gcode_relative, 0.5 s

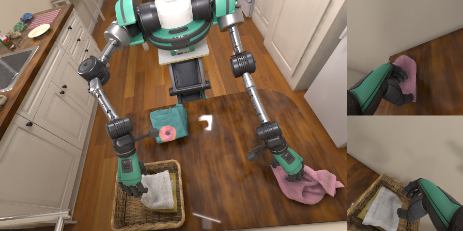R 702 -203 964, 5 0 -100, 100 -1 5, 40, tips 15 19 124, 21 75 126, 4 74 125, -13 75 122, -28 77 110. L 690 308 799, 0 9 -100, -84 -54 -5, 42, tips 15 -17 125, 21 -73 125, 4 -73 125, -13 -74 122, -27 -76 110. Base. Camera 853 16 1556, -56 -13 -82, 7 98 -20

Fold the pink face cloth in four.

T1 G91 G1 X0.0 Y0.0 Z0.0 A0.0 B0.0 C0.0 S40.0
T2 G91 G1 X-3.3 Y-1.0 Z-1.4 A-1.6 B2.3 C0.7 S41.4
T2 M100 (thumb) 0.0 -2.4 -1.2
T2 M100 (index) 0.0 -1.1 0.0
